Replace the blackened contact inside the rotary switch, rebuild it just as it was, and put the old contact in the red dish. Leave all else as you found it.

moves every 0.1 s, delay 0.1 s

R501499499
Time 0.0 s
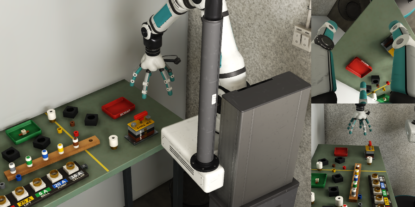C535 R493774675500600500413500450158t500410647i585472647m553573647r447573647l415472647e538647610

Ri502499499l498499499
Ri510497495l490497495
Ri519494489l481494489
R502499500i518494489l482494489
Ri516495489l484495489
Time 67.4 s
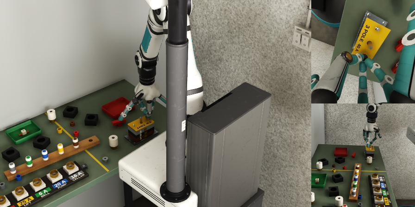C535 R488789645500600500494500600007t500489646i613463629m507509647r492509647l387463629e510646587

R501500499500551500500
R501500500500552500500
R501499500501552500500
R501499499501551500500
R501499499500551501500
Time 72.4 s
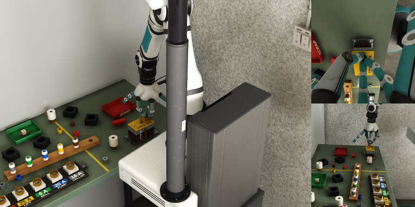C535 R488789645500600500463500407006t500489647i613463629m507507647r493509647l387464629e510646587

R500499500500551500500
R500500499500551500500
R501500499500552500500
R501500500500552500500
R501499500500551500500
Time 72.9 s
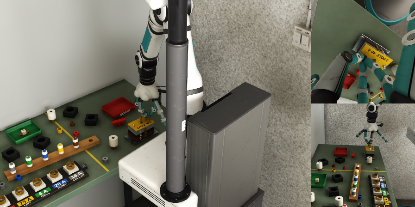C535 R488789645500600500402500480007t500489646i613463629m507509647r493509647l387463629e510646586

R501499499500551500500r501500500
R501500499500552500500
R501500500500552500500
R500499500500551500500
R500499500500551500500
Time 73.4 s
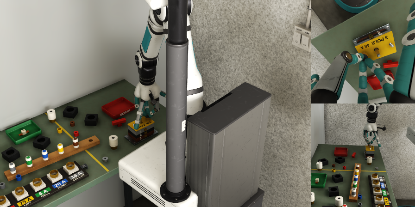C535 R488789645500600500437500578007t500489646i613463629m507509647r493509647l387464629e510646586

R501500499500552500500
R501500499500552501500
R501499500500552501500
R501499500500551500500
R501500500500551500500
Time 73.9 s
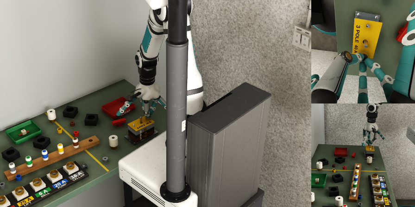C535 R488788645500600500522500598007t500489646i613463629m507509647r493509647l387464629e510646586

R501500499500552500500
R501499499500552500500
R501499499500551500500
R501499500500551500500
R501499500500552500500
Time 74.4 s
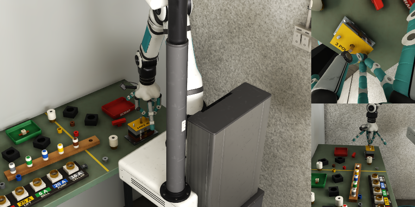C535 R488789645500600500593500536007t500489646i613463629m507509647r493509647l387464629e510646587

R500500500500552500500
R500500500501551500500
R501499499501551500500
R501500499500547500500
R501504499500528500500
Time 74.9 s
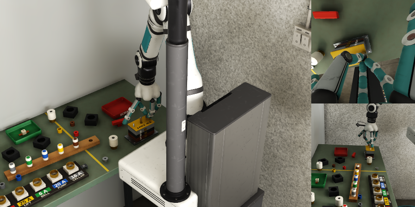C535 R488789645500600500576500435007t500489646i613463629m507509647r493509647l387464629e510646587

R501507500500503500500
R501505500500476500500
R501503500500457500500
R500503500500449500500
R500503500500447500500
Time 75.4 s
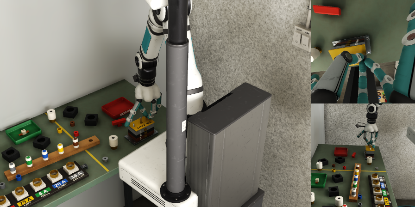C535 R488790645500600500597500476007t500489646i613463629m507509647r493509647l387464629e509646588

R501503500500447500500t500500501m499500500r502500500
R501504499500447500500
R501504499500447500500
R501504499499447500500
R501504499499447500500
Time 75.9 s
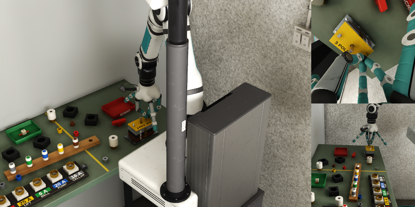C535 R487790645500600501579500561007t500489647i613463629m507509647r493509647l387464629e509646587

R501504499500447500500
R501504499500448500500m498500499r502500499
R501504499500448500500r503500499
R501504499500447500500
R502504499500447500500m498499499
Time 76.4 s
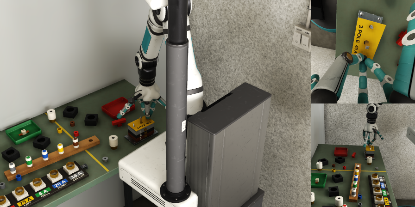C535 R487790645500600501483499598006t500490647i613463629m507509647r493509647l387464629e509646587

R502504499500447500500m499499500
R501504499500447499500t500498500
R501504499500447499500
R502504499499447500500
R502504499499447500500
